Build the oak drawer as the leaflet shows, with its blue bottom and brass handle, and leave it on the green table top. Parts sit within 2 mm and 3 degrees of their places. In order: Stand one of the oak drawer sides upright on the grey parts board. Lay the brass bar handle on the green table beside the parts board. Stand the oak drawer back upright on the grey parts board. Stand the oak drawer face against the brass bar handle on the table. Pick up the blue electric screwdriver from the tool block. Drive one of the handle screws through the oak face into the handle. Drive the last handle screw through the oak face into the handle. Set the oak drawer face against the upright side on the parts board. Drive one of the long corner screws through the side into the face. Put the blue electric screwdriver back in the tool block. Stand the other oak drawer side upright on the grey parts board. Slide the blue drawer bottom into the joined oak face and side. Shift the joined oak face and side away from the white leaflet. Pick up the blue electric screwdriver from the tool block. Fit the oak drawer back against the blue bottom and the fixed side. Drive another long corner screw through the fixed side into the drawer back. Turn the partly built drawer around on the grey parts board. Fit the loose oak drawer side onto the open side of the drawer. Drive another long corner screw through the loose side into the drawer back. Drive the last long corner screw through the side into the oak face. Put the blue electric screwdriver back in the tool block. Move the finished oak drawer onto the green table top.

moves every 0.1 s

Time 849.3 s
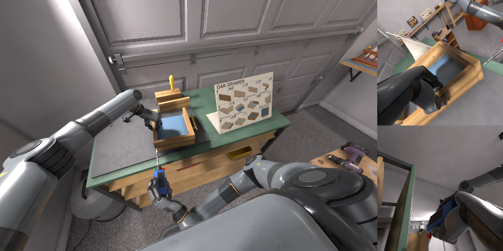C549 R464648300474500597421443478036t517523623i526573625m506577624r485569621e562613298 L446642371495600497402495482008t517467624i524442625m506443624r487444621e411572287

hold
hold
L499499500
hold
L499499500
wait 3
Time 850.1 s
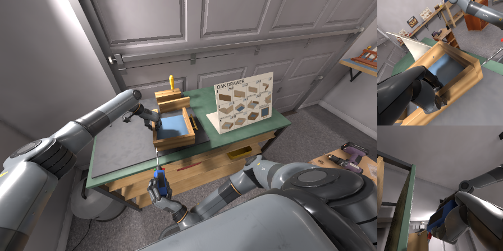C549 R464648300474500597421443478036t517523623i526573625m506577624r485569621e562613298 L446642371495600497402495482008t517467624i524442625m506443624r487444621e411572287

hold
hold
hold
hold
hold
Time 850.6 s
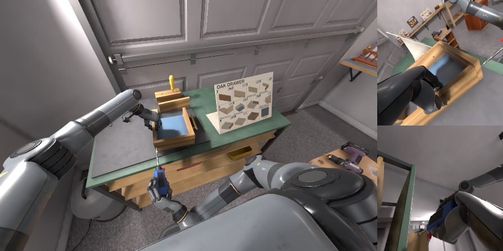C549 R464648300474500597421443478036t517523623i526573625m506577624r485569621e562613298 L446642371495600497402495482008t517467624i524442625m506443624r487444621e411572287

hold
R500499500
R500499501
R500499502
R500499502 Lt506456476i497529484m500520486
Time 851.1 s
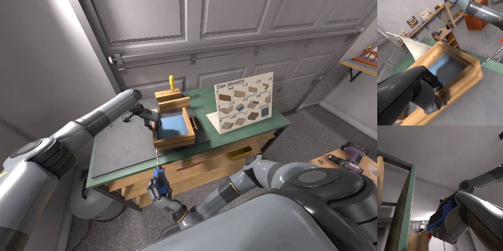C549 R464647301474500597421443478036t517523623i526573625m506577624r485569621e562613298 L446642371495600497402495482008t517467624i524442625m506443624r487444621e411572287

R499499502
R499499502
R499499503
R501499499
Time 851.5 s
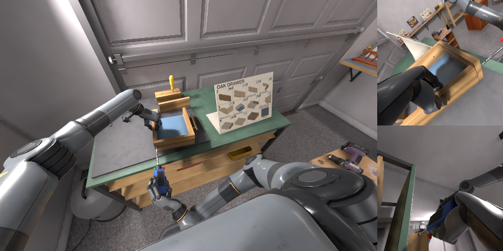C549 R464647301474500596421443478036t517523623i526573625m506577624r485569621e561613298 L445642371495600497402495482008t517468624i524443625m506443624r487444621e411572287

hold
hold
hold
hold
